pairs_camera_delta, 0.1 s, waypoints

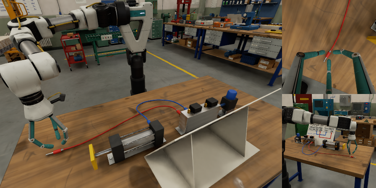R -337 192 547, 5 84 54, 37 48 -79, 33, tips 0 -22 200, 20 11 199, -20 11 200. Base. Camera 496, -4 -85 -53

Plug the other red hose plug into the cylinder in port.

position x=+5 y=+25 z=+8 rotation rx=+0.0 ry=+0.0 rz=+0.0 grip=+1 thumb thumb_x=+0 thumb_y=-1 thumb_z=+0 index index_x=+0 index_y=+1 index_z=+0 middle middle_x=+0 middle_y=+0 middle_z=+0 | base forward=+0 left=+0 turn_left=+0.0
